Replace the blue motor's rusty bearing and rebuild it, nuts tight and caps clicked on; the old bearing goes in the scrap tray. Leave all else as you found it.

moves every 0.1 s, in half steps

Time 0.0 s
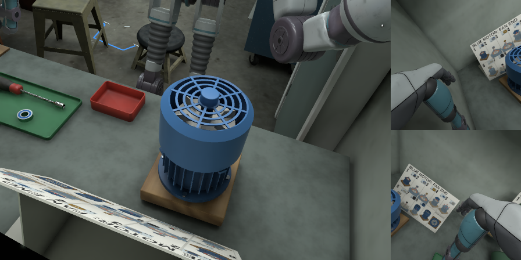C547 R449568371500600501475501403119t521486652i530630654m506630655e368550463 L595578341500600499526501597119t521513652i530370654m506370654e583609434

hold
B500499500
B501496502
B502492504
B502488505
B503484506
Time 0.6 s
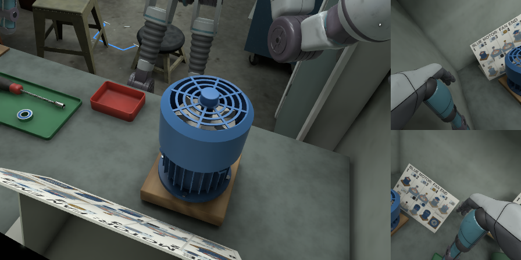C547 R448568371500600501476501403119t521486652i530630654m506630655e366550462 L594578342500600499525501597119t521513652i530370654m506370654e581609434

B503480508
B504476510
B505473511
B506471512
B506468513
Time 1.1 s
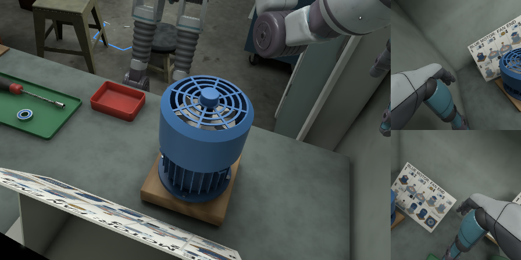C547 R441568370500600501479501402119t521486652i530630654m506630655e355550457 L587577347500600499521501598119t521513652i530370654m506370654e571609438

B506466514
B506465515
B507464515
B507462515
B507462516
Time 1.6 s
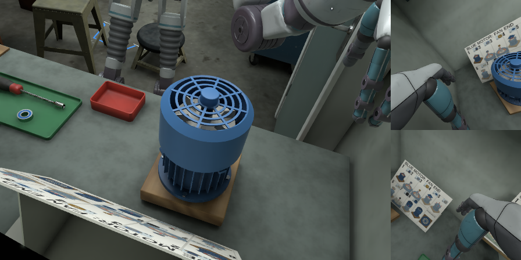C547 R430568367500600501485501401119t521486652i530630654m506630655e340550450 L578577352500600499516501599119t521513652i530370654m506370654e556609443

B507462516
B507462515
B507463515
B507465515
B506467514
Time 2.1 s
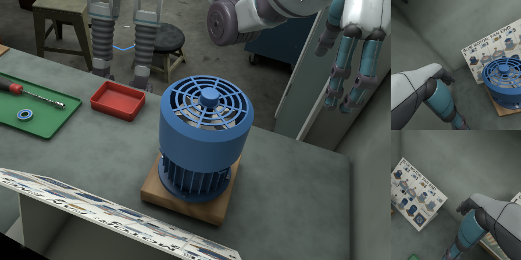C547 R419568364500600501490501400119t521486652i530630654m506630655e324550442 L567577358500600499510501600119t521513652i530370654m506370654e541609447

B506469513
B505471512
B505474511
B504477509
B504480508
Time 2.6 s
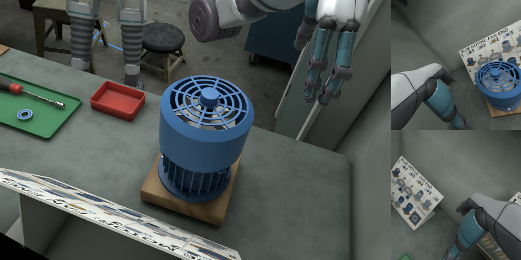C547 R411568361500600501495501400119t521486652i530630654m506630655e313550435 L559577362501600499505501600119t521513652i530370654m506370654e529609450

B503484506
B502488505
B501492503
hold
hold
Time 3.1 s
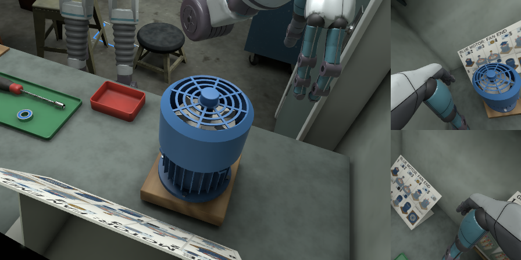C547 R408568360500600501496501400119t521486652i530630654m506630655e309550432 L556577363501600499504501600119t521513652i530370654m506370654e525609450

hold
hold
hold
hold
hold
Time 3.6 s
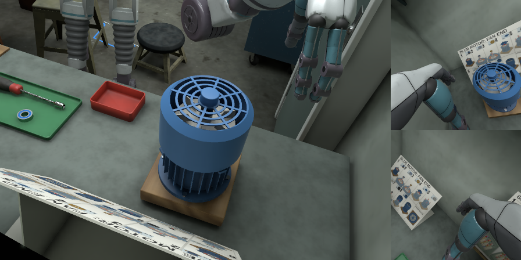C547 R408568360500600501496501400119t521486652i530630654m506630655e309550432 L556578363500600499504501600119t521513652i530370654m506370654e525609450

Li501500500
Li502500500m501500500
Li503500500m502500500
Lm503500500
hold
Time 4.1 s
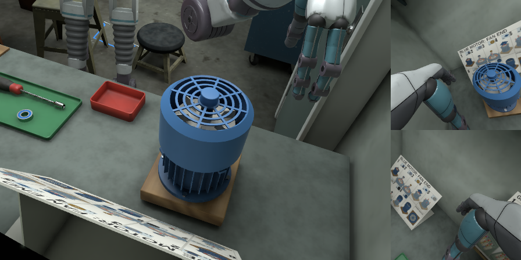C547 R408568360500600501496501400119t521486652i530630654m506630655e309550432 L556578363500600499504501600119t521514652i533371654m508370654e525609450

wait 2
Li501500500
L494502499500504500500t500498501i501505501m500502500
L475504493500514500500t500495501i500509501m500506500
L455506488500528500500t500491501i500511500m500509500e519498509
L437506481500548500500t500489501i500510500m500511500e554492523
